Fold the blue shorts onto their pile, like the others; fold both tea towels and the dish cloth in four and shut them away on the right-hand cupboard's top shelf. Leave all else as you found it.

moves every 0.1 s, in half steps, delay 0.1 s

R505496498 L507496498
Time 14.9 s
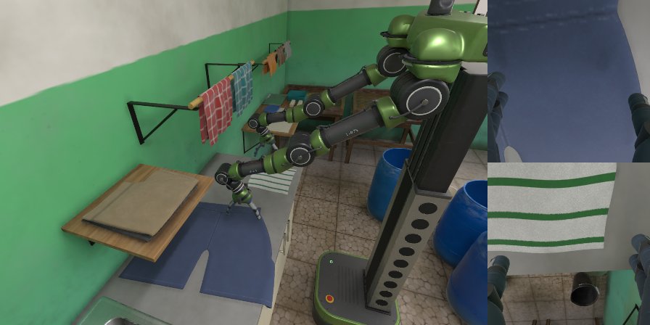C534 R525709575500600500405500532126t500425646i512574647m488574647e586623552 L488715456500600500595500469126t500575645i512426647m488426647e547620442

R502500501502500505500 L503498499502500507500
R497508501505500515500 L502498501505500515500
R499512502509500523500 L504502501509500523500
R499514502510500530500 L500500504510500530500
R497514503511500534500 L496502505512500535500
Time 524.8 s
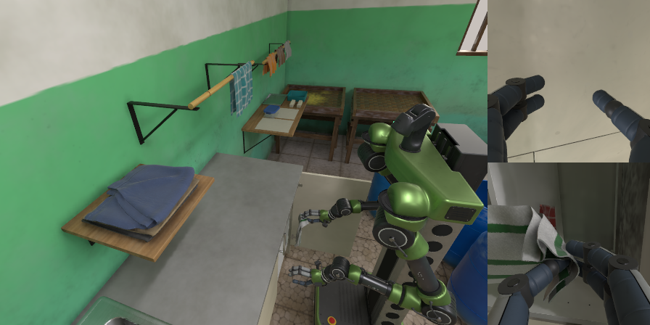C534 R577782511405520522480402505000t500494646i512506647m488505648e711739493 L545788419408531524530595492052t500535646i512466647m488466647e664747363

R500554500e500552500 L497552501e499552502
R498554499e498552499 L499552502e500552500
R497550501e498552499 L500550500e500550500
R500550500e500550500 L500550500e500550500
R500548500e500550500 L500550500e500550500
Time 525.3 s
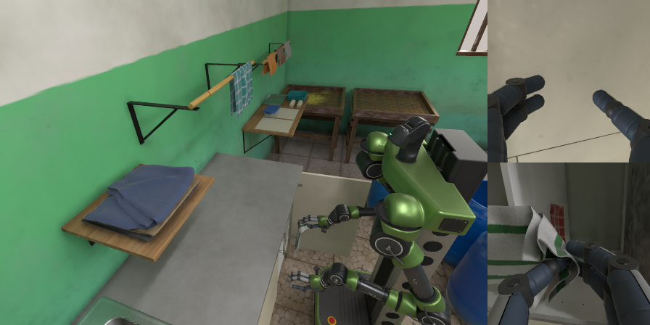C534 R576794511404520521480402505000t500494646i512506647m488505648e710750493 L545799420408531524530595492052t500535646i512466647m488466647e664758363

R500550500e500550500 L500550500e500550500
R500548500e500550500 L500548500e500550500
R500544500e500550500 L500544500e500550500
R500536500e502548501 L500536500e500548500
R500528500e500538500 L500528500e500538500
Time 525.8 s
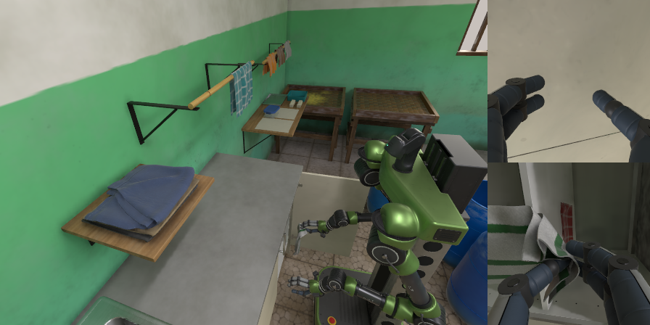C534 R577804511405521522480402505000t500494646i512506647m488505648e711761493 L545810419408531524530595492052t500535646i512466647m488466647e664769363

R500520500e500524500 L500520500e500526500
hold
hold
hold
R496502499
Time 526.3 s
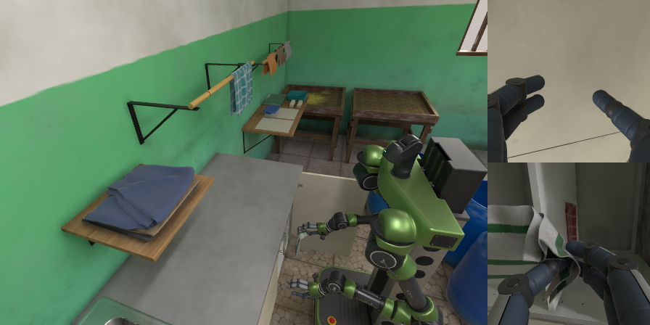C534 R577808511405520522480402505000t500494646i512506647m488505648e711766493 L545814419408531524530595492052t500535646i512466647m488466647e664774363

R487500495500498500500
R474500490500494500500
R466498487500492500500
R461498485500490500500
R459496484500490500500
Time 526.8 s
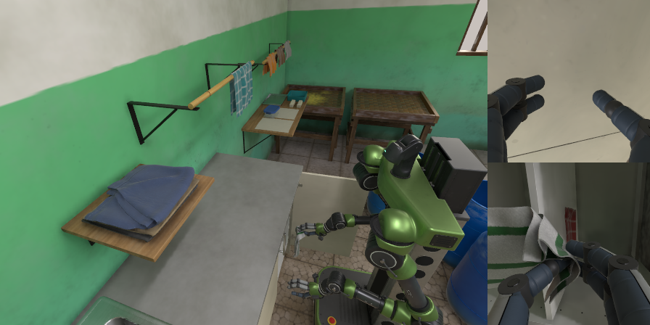C534 R572808509404520518480402504000t500494646i512506647m488505648e708768494 L545814419408531524530595492052t500535646i512466647m488466647e664774363

R458496482500490500500
R456496481500490500500
R453496482501490498500
R451496483501488498500
R449496483500488500500
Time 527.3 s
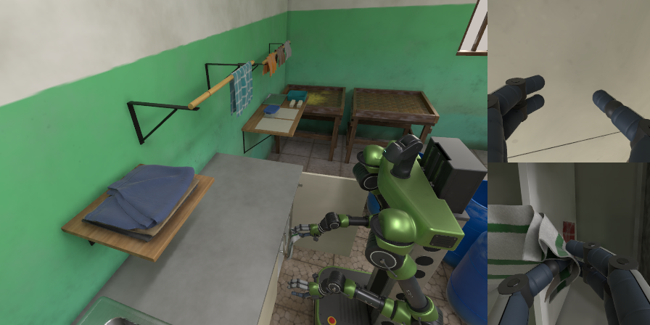C534 R563807505403521511479402503000t500494646i512506647m488505648e700775496 L545814419408531524530595492052t500535646i512466647m488466647e664774363

R448496485500488500500
R446496486500490500500
R443496487500492500500
R442498489i500481490
R440496490500496500500
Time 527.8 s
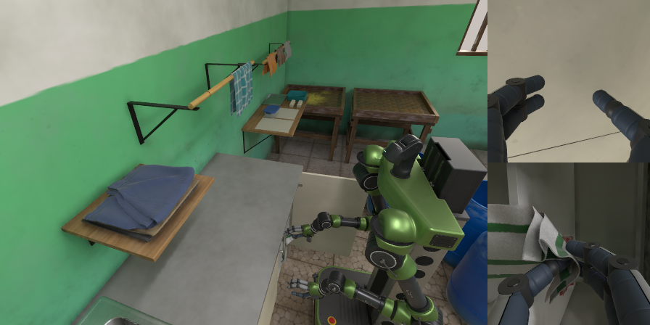C534 R552806502402521504479402501000t500494646i512506647m488505648e689782496 L545814419408531524530595492052t500535646i512466647m488466647e664774363

R439498492
R438498494
R438498496500498500500
R437498497500496500500
R436500499
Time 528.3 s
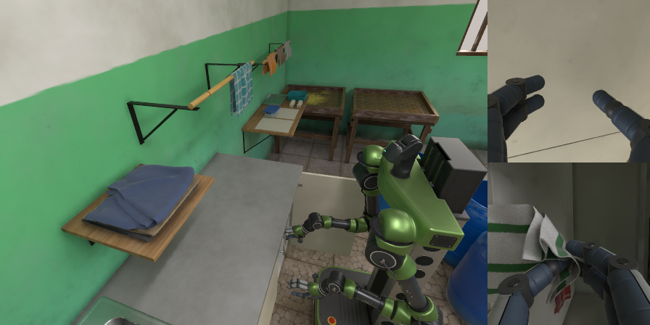C534 R537806500402521502479402500000t500494646i512506647m488505648e675787497 L545814419408531524530595492052t500535646i512466647m488466647e664774363

R434502499
R434502499
R434502499499500497500
R434502499
R434504500
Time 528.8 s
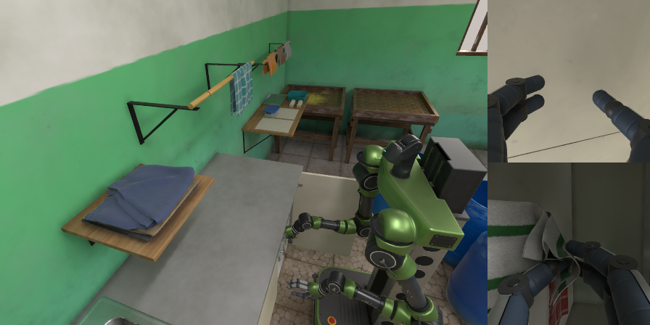C534 R523807500402521501479402500000t500494646i512506647m488505648e660791498 L545814419408531524530595492052t500535646i512466647m488466647e664774363

R434506500501500498500
R435506501
R435504501501500498500
R435504501
R434504500
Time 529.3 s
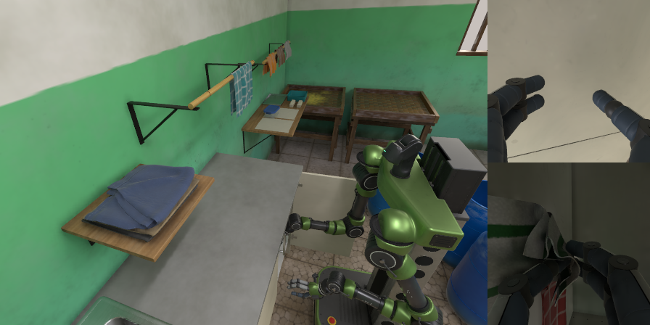C534 R508808500403522501478403500000t500494646i512506647m488505648e645792498 L545814419408531524530595492052t500535646i512466647m488466647e664774363

R434506499499500497500
R436506499
R436506499
R437504502501500498500
R437504502
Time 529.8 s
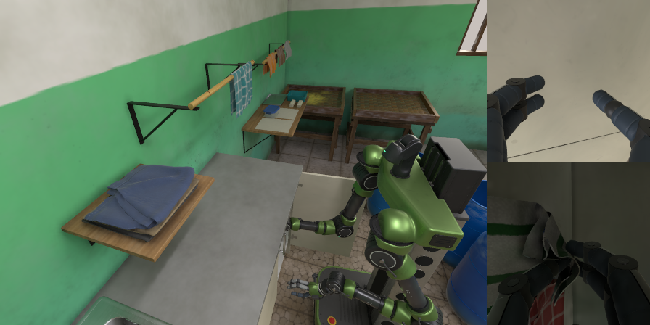C534 R493810500403523501477403501000t500494646i512506647m488505648e630791498 L545814419408531524530595492052t500535646i512466647m488466647e664774363

R438504500501500498500
R438504500
R440504501
R442504501501500498500
R442504501
